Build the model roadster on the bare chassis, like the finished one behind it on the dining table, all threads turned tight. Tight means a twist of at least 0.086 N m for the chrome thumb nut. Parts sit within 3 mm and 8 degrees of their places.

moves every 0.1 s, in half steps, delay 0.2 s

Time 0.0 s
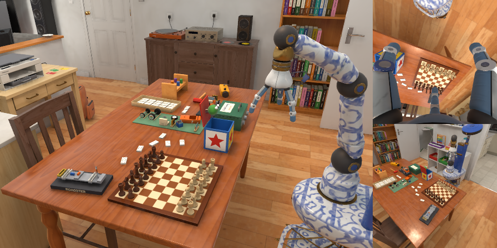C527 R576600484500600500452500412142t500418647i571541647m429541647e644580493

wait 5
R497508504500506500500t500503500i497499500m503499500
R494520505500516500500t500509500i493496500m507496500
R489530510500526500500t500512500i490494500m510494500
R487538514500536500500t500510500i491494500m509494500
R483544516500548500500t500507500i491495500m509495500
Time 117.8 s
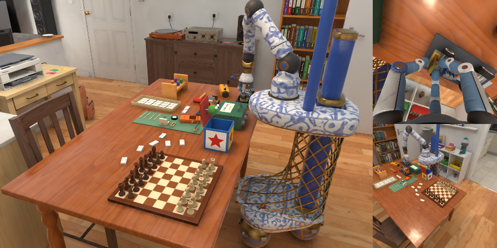C527 R590665684496600494537507593023t500478646i515509645m485510646e585532648

R500492500
R500482500
R500472500
R500466500
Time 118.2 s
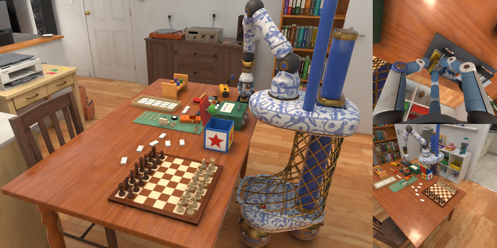C527 R590664684496600494537507593025t500479646i517510646m482511646e585531648

R500464500
R500472500
R500486500
hold
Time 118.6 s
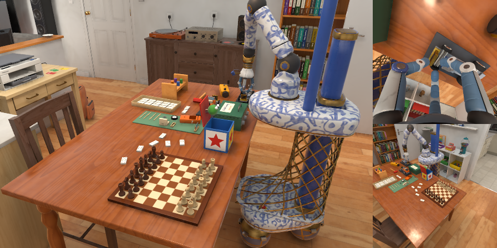C527 R590656684496600494537507593025t500479646i518510646m482511646e587526642

hold
R500488500t500497500i504502500m497502500
R496476499500498500500t500491500i509505500m492504500
R481468488t500486500i513507500m487507500
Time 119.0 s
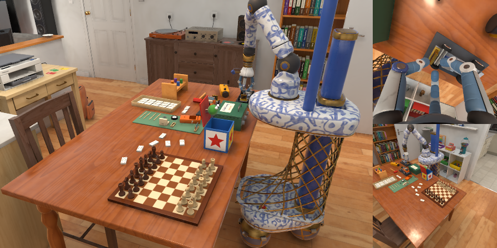C527 R591655684496600494537507593026t500479646i518511646m482511646e587526641

R462464474501498499500t500484500i515508500m485508500
R436476457501496499500t500483500i515509500m484509500
R416490444500494500500t500483500i516509500m484509500
R407498439500492500500t500484500i514508500m486508500
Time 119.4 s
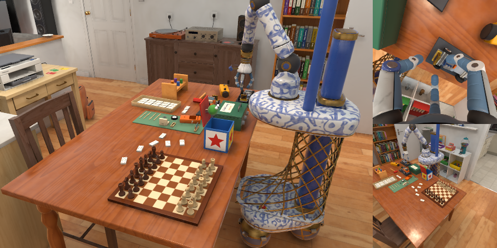C527 R582648678497600495535506594064t500460646i534520646m466520647e587522631

R404500436503492500500t500490500
R403500435503492500500m495503500
R403500435500492500500
R401500437500492500500
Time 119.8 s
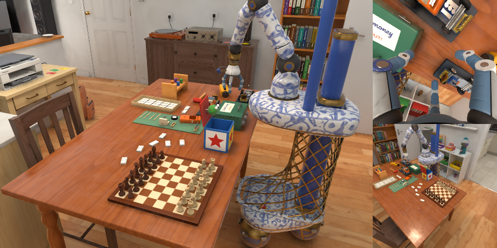C527 R561648664498600496529504596094t500444646i547527646m453527647e581522619

R401498437501492501500
R403500435501490501500
R403500435501490501500
R403500435501492501500
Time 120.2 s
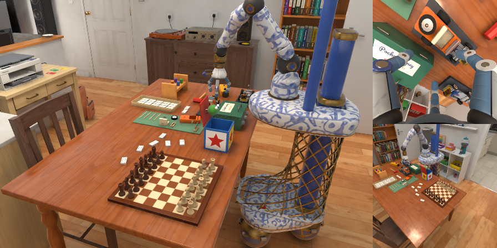C527 R542648652499600497524503597095t500444646i548528646m452528647e576524611

R403500435501492501500
R404500436501492501500
R406506438501492501500e462542458
R420532445500494500500
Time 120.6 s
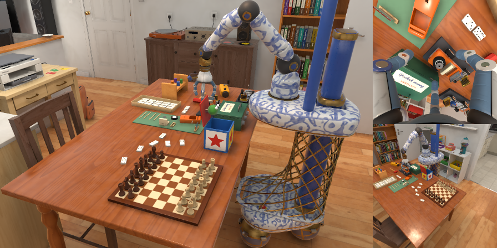C527 R517648635500600499516501599095t500444646i548528646m452528647e567532599

R436558457500494500500
R465570479
R491570495500496503500
R501554501
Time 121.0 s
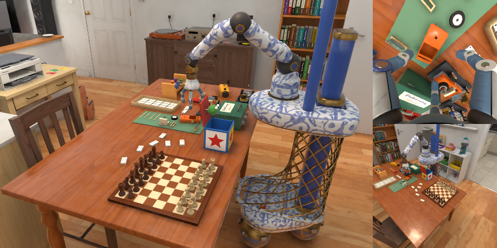C527 R503659626502600500512500599095t500444646i548528646m452528647e557544594

R503534503
R501518501
R501510501
hold
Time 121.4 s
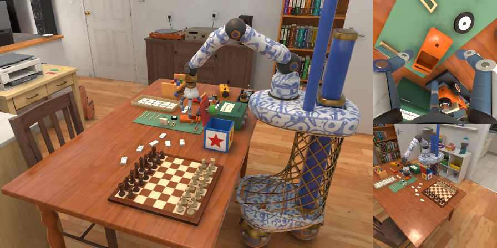C527 R503667626500600500511500599095t500444646i548528646m452528647e554549595

hold
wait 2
R499506499
R500516497
R500522497
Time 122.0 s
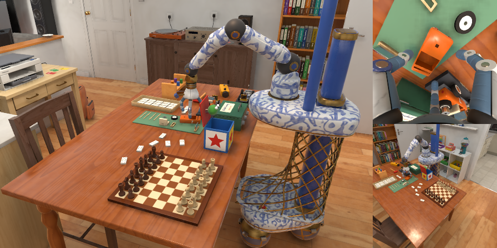C527 R503668626500600500511500599095t500444646i548528646m452528647e553549595

R500526497
R501524499
R500516500
hold
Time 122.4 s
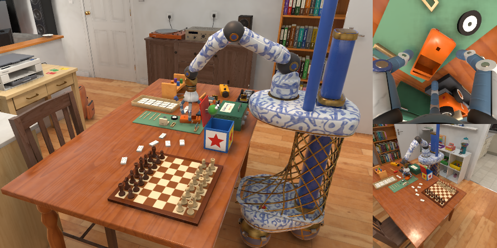C527 R503673625500600500511500599095t500444646i548528646m452528647e552553596

hold
R500500500
hold
Rt500504500i497498500m502499500
Rt500509500i492496500m507496500
Rt500512500i489494500m510494500
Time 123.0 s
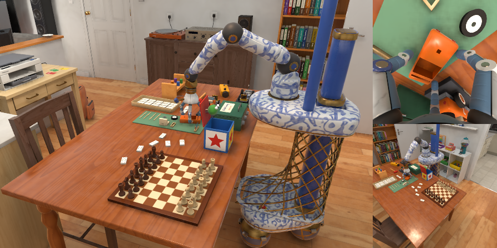C527 R503675625500600500511500599095t500444646i548528646m452528647e551553596

Rt500512500i490494500m510494500
Rt500501500i498499500m502499500
Rt500505499i494496499m506496499
Rt500510498i488491497m512492497
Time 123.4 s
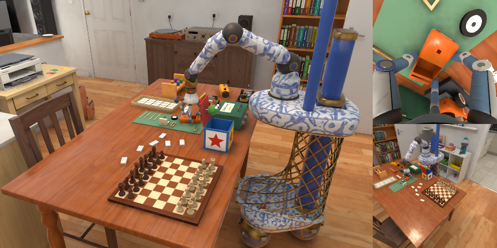C527 R503675625500600500511500599075t500454647i538523647m461523647e551553596

Rt500513498i486490497m514490497
R500498500t500517497i486489497m514489497
R500490500t500520496i489489497m510489497
R500478500t500518496i492488497m506489497
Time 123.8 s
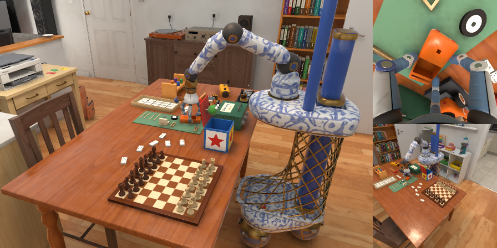C527 R503675625500600500511500599064t500454646i530522645m469521646e551553596

R500464500t500517497i495487498m504489498
R500448500500504500500
R500426500500514500500i497486498m503488498
R504410504500522500500t500517497m502488498
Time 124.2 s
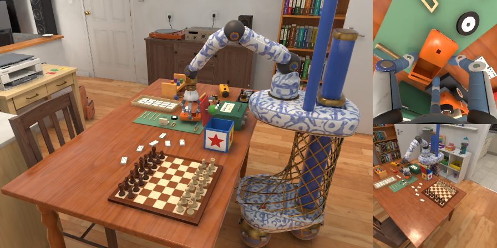C527 R503667625500600500512500599063t500454647i530521646m470521645e554549595

R521406519500528500500
R542414537500534500500i497487498m501488499
R566446556501538499500t500518496i497486497m501488498
R582478570500540497500e526470515
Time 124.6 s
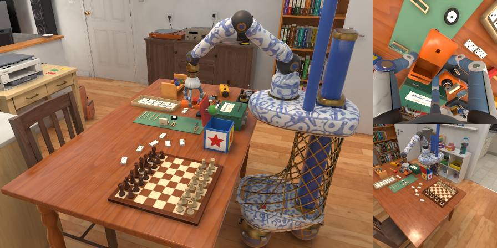C527 R508648630499600500533500595063t500453647i530520646m470520646e563536594

R588494575499542499500
R590498577500544500500
R590500577501546499500t500520496i498487497m500488498
R590500577500548497500
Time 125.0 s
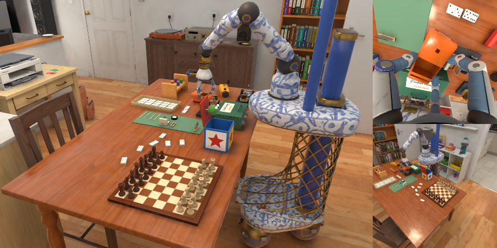C527 R527645645499600500561501579063t500453647i530519646m470519645e569530599

R590500577500548497500
R591498575501548499500
R589498574501548499500
R588498575501548499500
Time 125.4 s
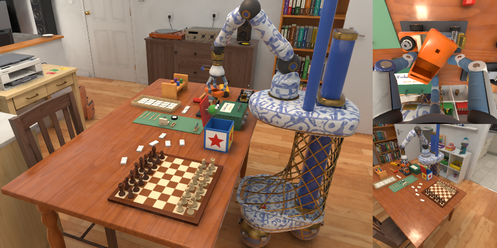C527 R547645662500600499586500552063t500453647i530519645m469518645e571527608

R588500575500548500500
R589500574500546500500
R590498577501544499500
R588498575501542499500e495520557
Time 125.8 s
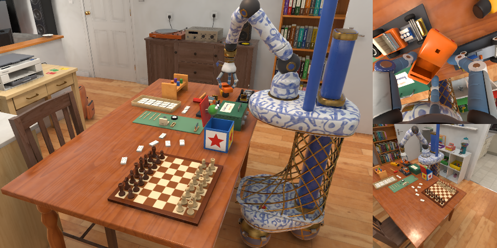C527 R567645679500600499599501517063t500453647i530519645m469518645e573528619

R589498574501540499500
R587498574500538500500
R587500574500536500500
R582502570501532499500
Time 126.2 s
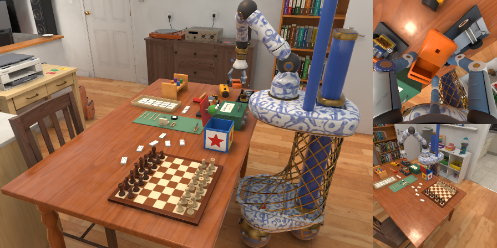C527 R586645696500600499599500486063t500453647i530519645m469518645e573532633

R570506560501524499500
R554510545501518499500
R531518525501510499500
R509522508
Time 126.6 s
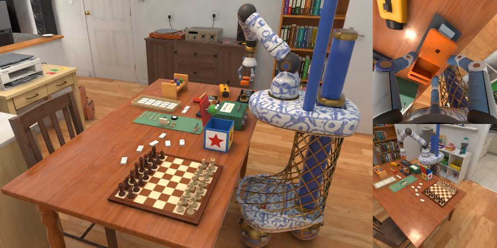C527 R602647709500600498594499466063t500453647i530519645m469518645e576538647

R500516500501500501500
R499508499
hold
hold
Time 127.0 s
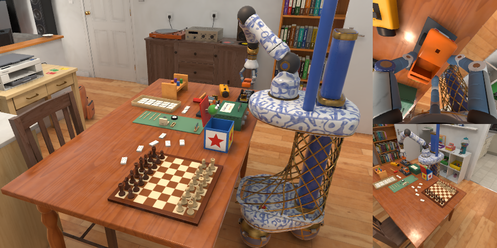C527 R603651710500600499594500465063t500453647i530519645m469518645e576540650

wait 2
R503500500
R507500498503500500500
R510500498503498500500
R507500498
